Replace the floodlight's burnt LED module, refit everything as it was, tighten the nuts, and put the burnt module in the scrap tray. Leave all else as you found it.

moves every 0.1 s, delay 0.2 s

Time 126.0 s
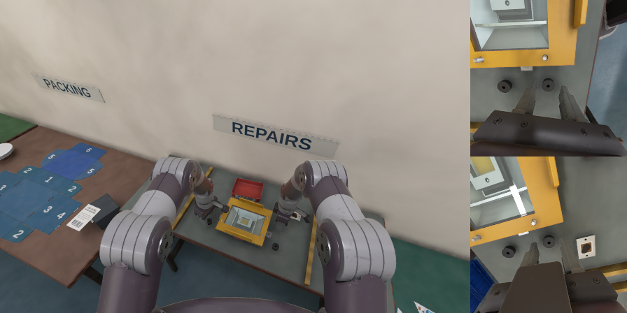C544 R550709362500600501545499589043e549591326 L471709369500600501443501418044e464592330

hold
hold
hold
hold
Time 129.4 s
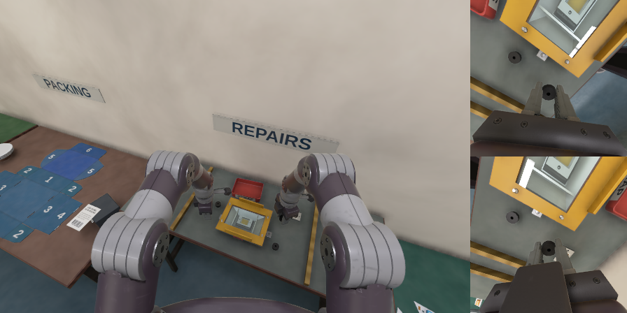C544 R550699363500600501470499596027e548582323 L471700368500600501505501400026e465583327

R470499508500453500500 L530500489500460499500
R479503504500463500500 L520504492500469499500
R490506502500475500500 L509507495500479499500
R497505500500487500500 L503504497500489499500
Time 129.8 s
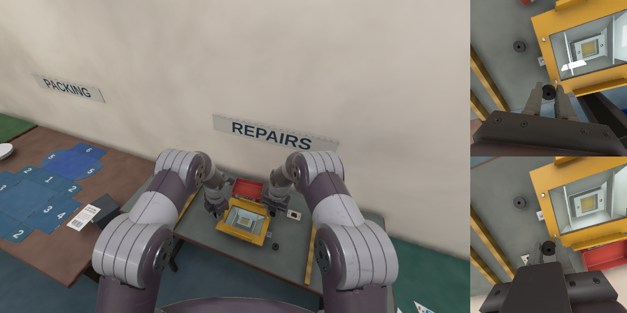C544 R538695366500600499409500540027e541582323 L483696364499600500570501429026e472581324

R499501499
hold
R500499499501500500500
hold
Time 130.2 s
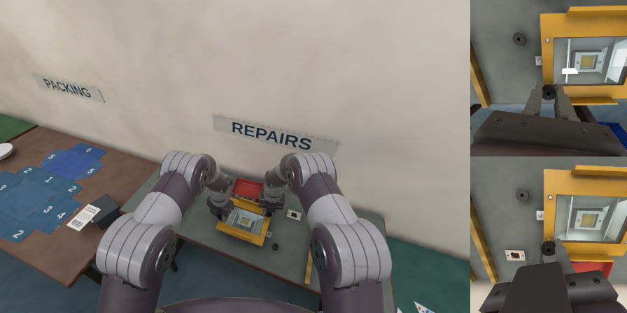C544 R536697367500600499402500517027e539584324 L486698363500600500583500445026e473582324

hold
hold
L500500499
hold
hold
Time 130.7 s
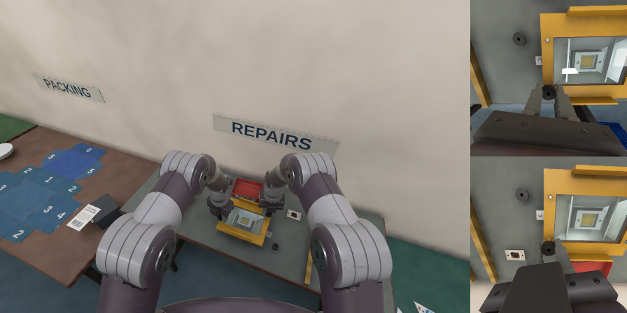C544 R536697367500600500402500517027e539584324 L486698363500600500583500444026e473582324

R500499498
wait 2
R500501499500497500500 L500501500500497500500
R500503499500494500500 L500503500500494501500
R500505500500495500500 L500504500
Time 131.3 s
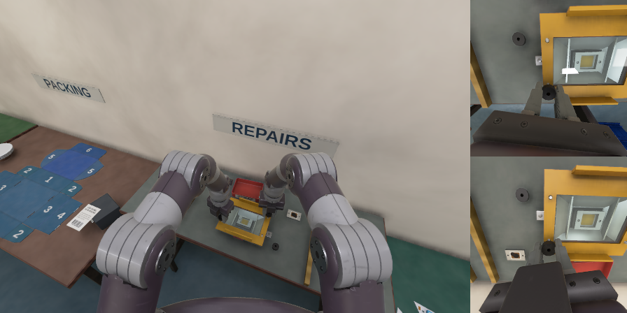C544 R536697367500600500402500517027e539584324 L486698363500600500583500444026e473582324

R500505499 L500505499500498500500
R500505499 L500505499
R500506498 L499504499
L500503499
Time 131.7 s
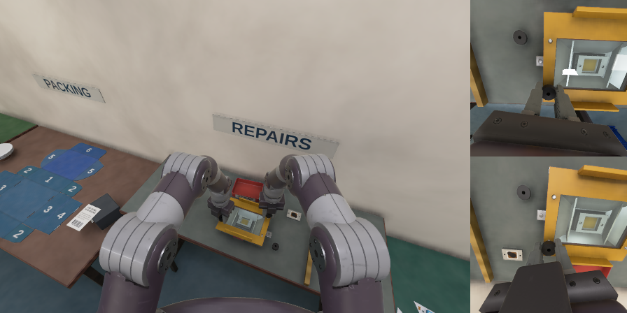C544 R536699367500600500401500511027e540586325 L486700363499600500586500450026e474584325

L500501499
R500500499
hold
R500500499500504500500 L500500499500504500500
R500500499500523500500 L500500499499524500500
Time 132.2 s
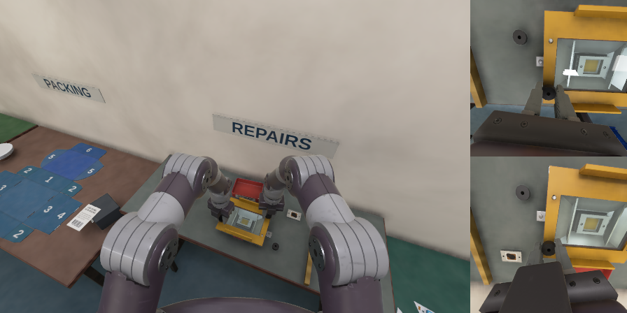C544 R536701367500600500401500511027e540587325 L486701364499600500586501450026e474585326

R500500499500544500500 L500500499499544500500
R500500499500553501500 L500500499499553500500
R500500499500554501500 L500500499499555500500
R500500499500554501500 L499500499499555501500
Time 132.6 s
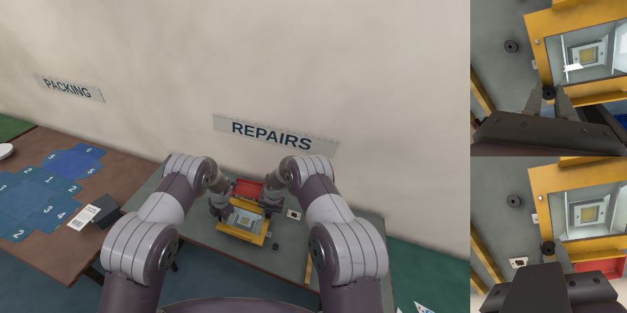C544 R536701367500600500410500544027e540587326 L486701364500600500564501423026e474585326

R500500499500555501500 L499500499499554501500
R500500499500555501500 L499500500499554501500
R500500499500554501500 L499500500499555502500
R500500500501554501500 L499500500500555502500
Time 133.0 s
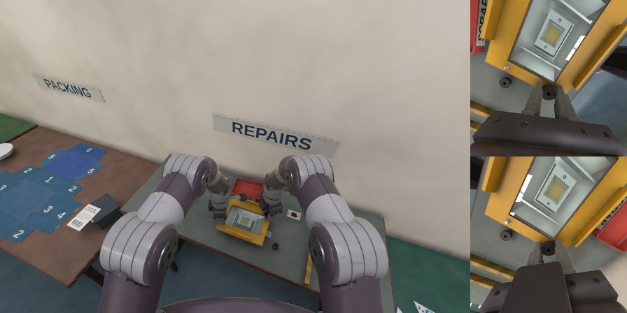C544 R536701367500600500473501596027e539587326 L486701364501600501485501401026e474585326

R500500500501554501500 L499500500500555502500
R500500500501554501500 L499500500500554502500
R500500500501555501500 L500500500500554502500
R500500500501555501500 L500500501501555502500
